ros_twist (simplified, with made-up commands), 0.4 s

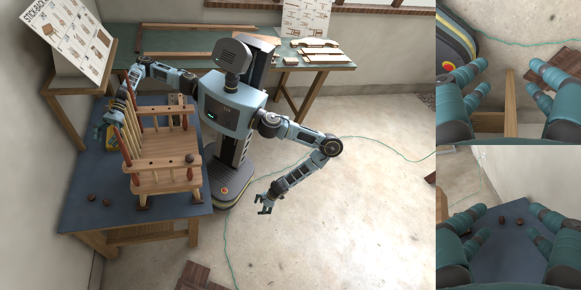R 555 -284 871, 86 31 -40, 34 -94 0, 50, tips 19 -34 131, 19 33 131, -19 33 131, -19 -33 131. L 197 380 444, 15 -15 -98, 71 71 0, 50, tips 19 33 131, 19 -33 131, -19 -33 131, -19 33 131. Base. Camera 807 381 1595, -56 -30 -77, -56 82 9

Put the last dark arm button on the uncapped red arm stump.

right_twist: {linear: {x: 0.080, y: 0.034, z: -0.219}, angular: {x: -0.14, y: 0.29, z: 0.23}}
right_gripper: {position: 0.050}
right_thumb: {thumb_x: 0.000, thumb_y: 0.000, thumb_z: 0.000}
right_index: {index_x: 0.000, index_y: 0.000, index_z: 0.000}
right_middle: {middle_x: 0.000, middle_y: 0.000, middle_z: 0.000}
right_ring: {ring_x: 0.000, ring_y: 0.000, ring_z: 0.000}
left_twist: {linear: {x: 0.000, y: 0.000, z: 0.000}, angular: {x: 0.00, y: 0.00, z: 0.00}}
left_gripper: {position: 0.049}
left_thumb: {thumb_x: 0.000, thumb_y: 0.000, thumb_z: 0.000}
left_index: {index_x: 0.000, index_y: 0.000, index_z: 0.000}
left_middle: {middle_x: 0.000, middle_y: 0.000, middle_z: 0.000}
left_ring: {ring_x: 0.000, ring_y: 0.000, ring_z: 0.000}
cmd_vel: {linear: {x: 0.000, y: 0.000}, angular: {z: 0.000}}
